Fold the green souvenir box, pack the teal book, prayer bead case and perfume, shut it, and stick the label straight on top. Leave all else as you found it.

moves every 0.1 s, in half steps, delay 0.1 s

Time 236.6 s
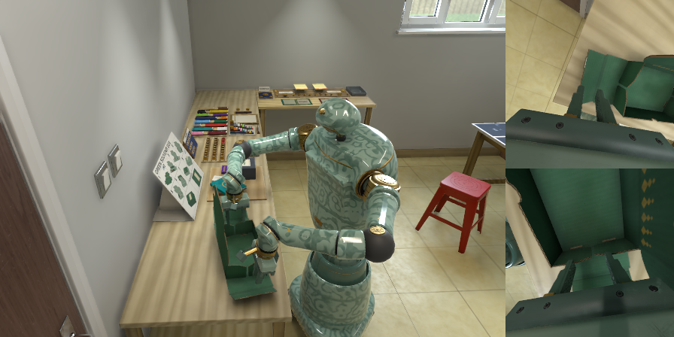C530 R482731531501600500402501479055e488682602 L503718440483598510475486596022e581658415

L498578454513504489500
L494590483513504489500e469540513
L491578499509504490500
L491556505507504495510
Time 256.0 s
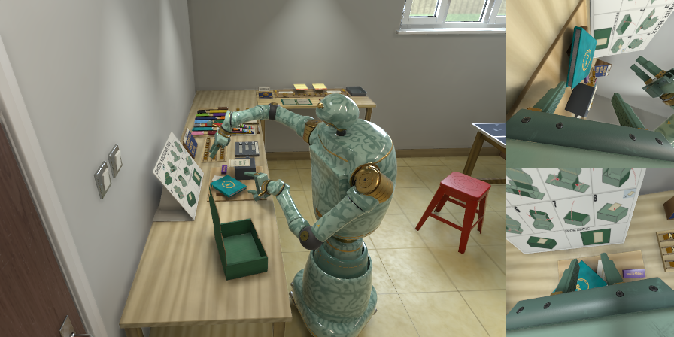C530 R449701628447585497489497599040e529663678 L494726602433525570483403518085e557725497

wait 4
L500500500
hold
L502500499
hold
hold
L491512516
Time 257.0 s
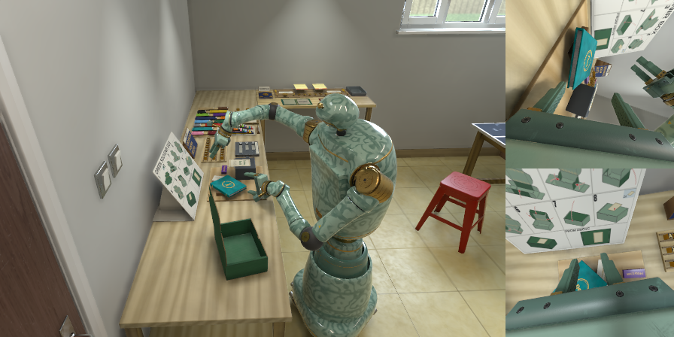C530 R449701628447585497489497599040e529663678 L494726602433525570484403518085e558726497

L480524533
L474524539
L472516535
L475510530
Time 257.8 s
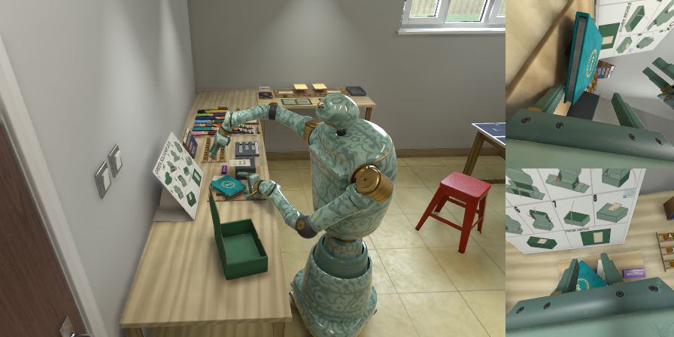C530 R449701628447585497489497599040e529663678 L485732613433524570484403518085e555722510

hold
hold
L502498499500500500470
hold
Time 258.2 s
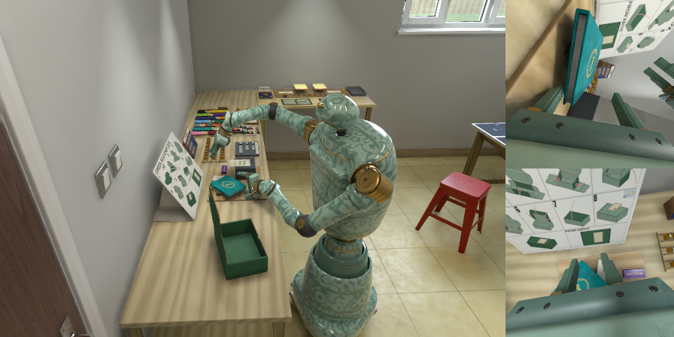C530 R449701628447585497489497599040e529663678 L485732614433524570484403518083e555721511

L500498500
hold
L500498500500500500469
L502498499
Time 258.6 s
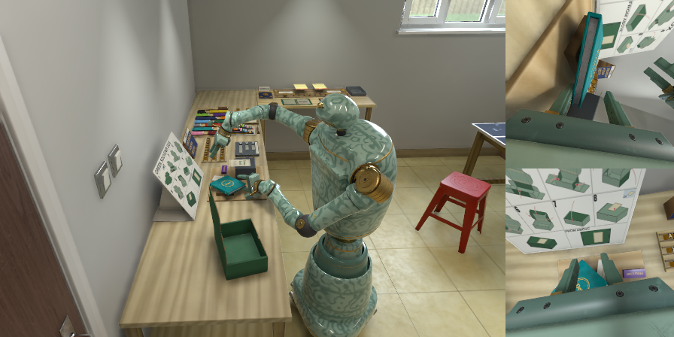C530 R449701628447585497489497599040e529663678 L485732614433524570484403518042e555721511

hold
hold
L503498497500500500475
L505498496
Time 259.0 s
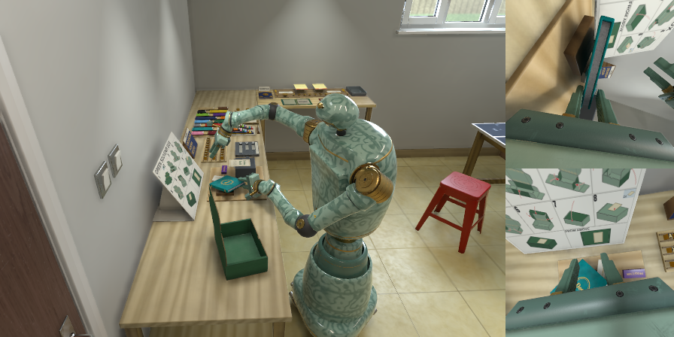C530 R449701628447585497489497599040e529663678 L485732614433524570484403518016e555721511

L506496494
L506492494
L506474492
L509448490
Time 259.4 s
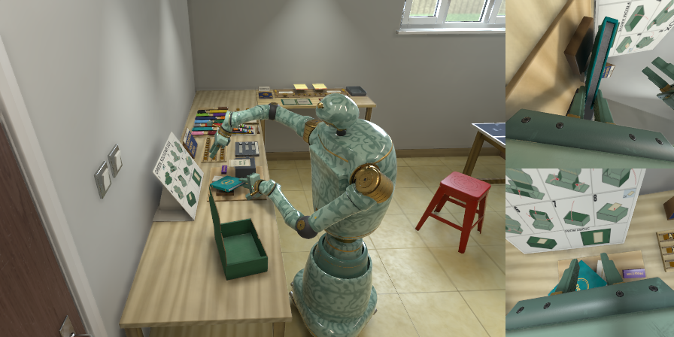C530 R449701628447585497489497599040e529663678 L486731613433525570483403518016e555722510

L512430487e482488479
L515432482e483488476
L514448485503500503500e491492482
L508472493e497498492
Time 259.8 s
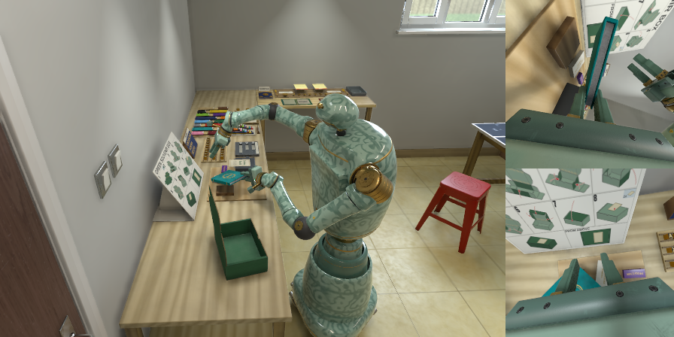C530 R449701628447585497489497599040e529663678 L489719609433526570482403519016e552720506

hold
hold
hold
hold
L501486478
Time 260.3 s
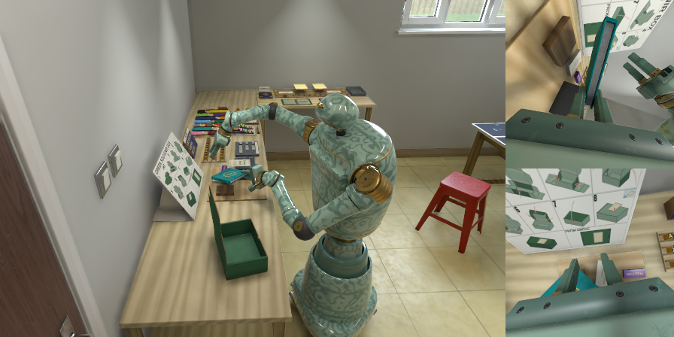C530 R449701628447585497489497599040e529663678 L489717609433525570483403518016e551719505

L500476453
L502462427498506501500e478478421
R503498497 L500454411496512499500e467456397
R507500485503492497500 L499450403493514498500e468440386
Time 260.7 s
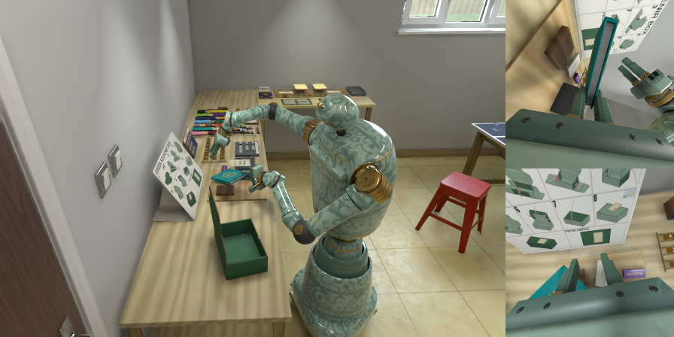C530 R449701628447585497489497599040e529663678 L489713600435526571482403519016e549718496

R514502467505482496500 L499448403493514498500e477432387
R522504448509472495500 L501448402496514499500e485422388
R528504437510468492500 L501452402496514499500
R528504430512464492500 L502460399493514498500
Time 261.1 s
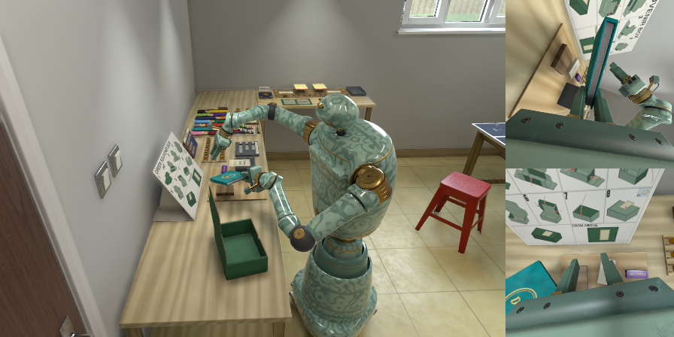C530 R451702622450586494477494597040e527662676 L490704580443532576482405526016e544703472

R528504430512462492500 L505470396493514498500
R530506430511462490500 L509482395493514498500
R530506430509464490500 L513492393493516498500e546408409
R530504430510464492500 L512502392493514498500
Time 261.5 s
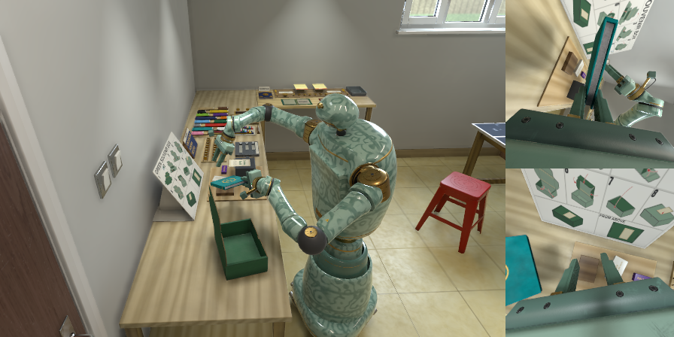C530 R457703607458590489451488587040e521662671 L491698559453537580482407533016e548685450

R531504432512464492500 L511508390493512498500
R530504430511462490500 L511512390495512498500
R528506430511462490500 L511512390495512498500
R528506430510464492500 L514514391495514498500
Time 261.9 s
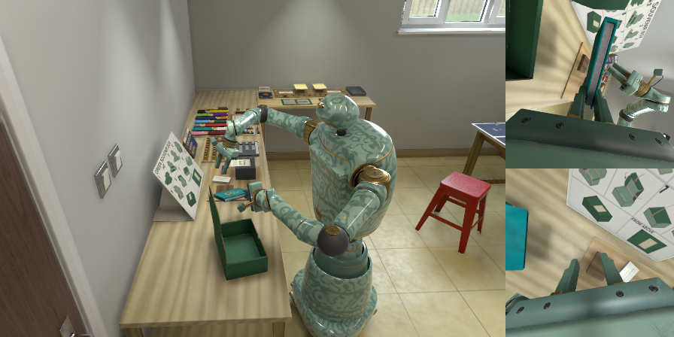C530 R463704592467594486429486569040e513661662 L494700536462543582483410539016e561674435

R528504430510464492510e467488448 L517514392493514498500
R531504432510464492500 L517512392493514498500
R531504432512464492500 L515514393495512498500
R528506430512464492500 L515514393497510497500
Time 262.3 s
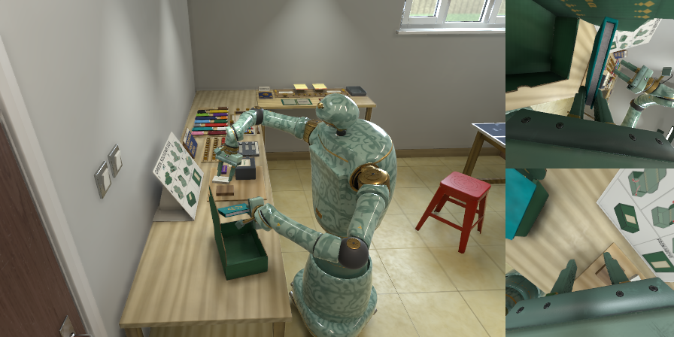C530 R469706577477596486412486546050e506659651 L497703514472548583485412546016e573678428

R528506430509462490500 L515512399497506499500
R530506430509462490500 L511506435498504501500
R531504432510464492500
R527506433512464492500 L499498498
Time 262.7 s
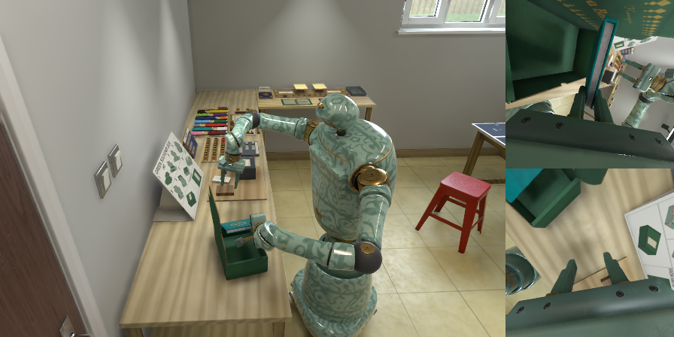C530 R475707562487599489402489519050e500658636 L500706495478550584486414548016e581679425

R524508432512464492500
R521510429510464492500
R514514427510464492500
R504520428508468493500
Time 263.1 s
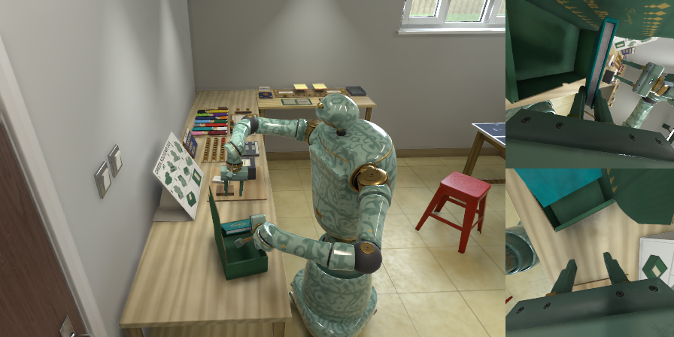C530 R480709547496600495400495492050e497658619 L500706494478551583487414549016e580679425

R498524430507476495500
R495524432504486499500
R494528436 L503498501
R496540455 L496508501498500501500
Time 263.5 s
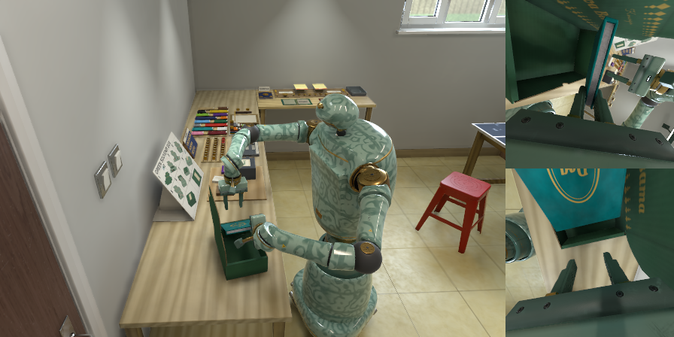C530 R480714532501600501404501473050e498661600 L500706494478551583486414549016e580679425

R501556474 L492520503494500500500
R501570491 L493534505491500499500
R502576499 L496544508489500498500
R500576500 L497546516484500497500
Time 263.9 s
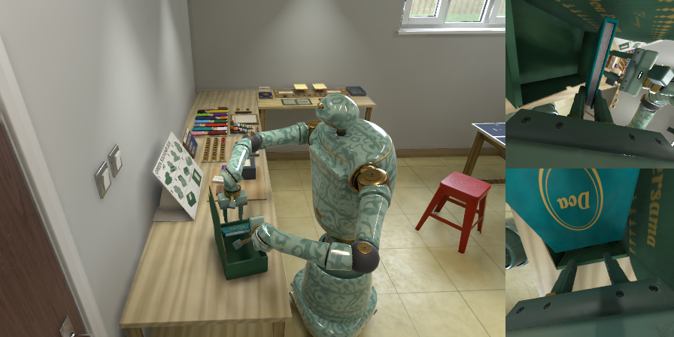C530 R480726525500600501404501473050e500669593 L498710495478555581486416553016e579679426

R500574500 L495540523480500497500
R501564502 L496530525480500497500
R501550502 L497522520484500497500
R503532501 L497514516489500498500
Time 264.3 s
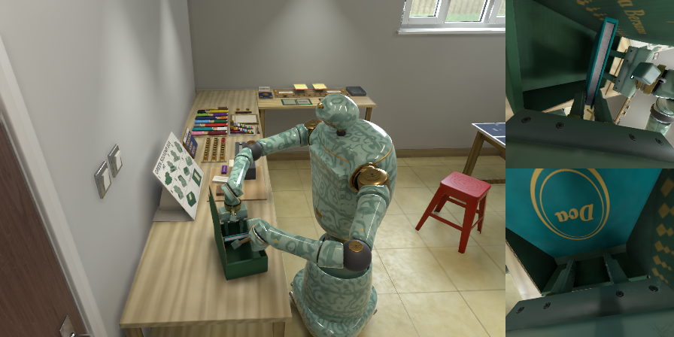C530 R480742525500600501404500474050e501679592 L497720499481566572482425564016e574680429

R502520499 L498510511490500497510e481486507
L501504508493500498508e489488504
L501500504
R503498501
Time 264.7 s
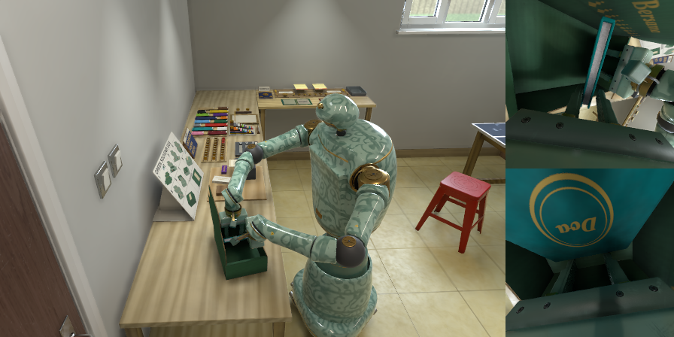C530 R480747525500600501404500474050e502682591 L497723501482572567481431570024e570677430

L502498499501500502504
L501500502498500501500
L499504504495500498514
R500498500 L499508504490500497500
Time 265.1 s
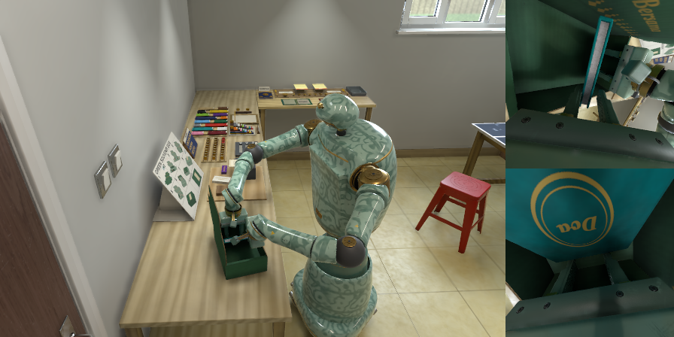C530 R480747525500600500404500474050e502682592 L497723501482573566481431570028e570678430

L501512502489500498511
L502516499486500497500
L503522497483500495500
L506534487477500495500
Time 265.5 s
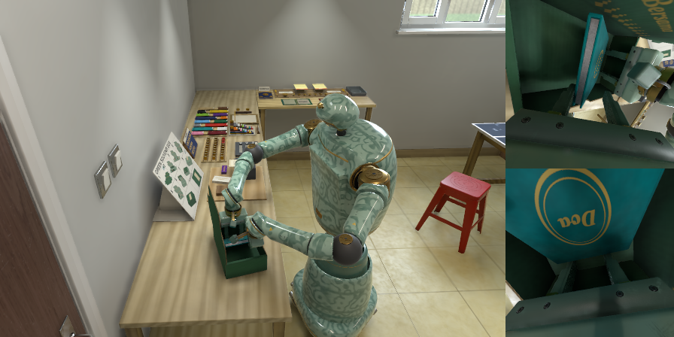C530 R480747525500600501404500474050e502682592 L497725501484578560479438575051e567676431

L508546480472500493500
L509550478469500492500
L507550478468500493500
L507548483467500491500
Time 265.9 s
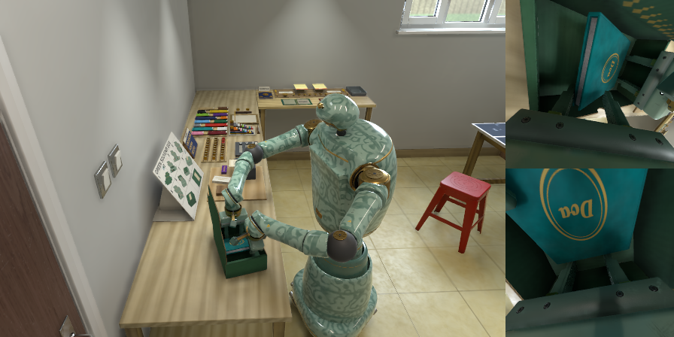C530 R480747525500600501404500473050e502682592 L498734497488589544476454586050e564675433

L505544485468500493509
L503528490475502494500
L502512493482502496518
L502500493486500497500
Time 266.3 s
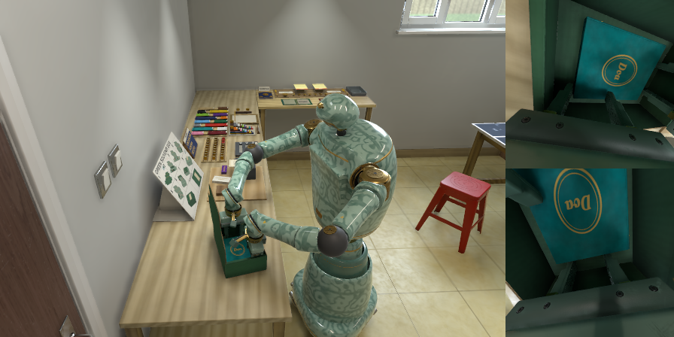C530 R480747525500600500404500473050e502682592 L499743494493597525474474593059e558674438

L504496494489500498500
L503498497493500498500
L502498499
hold
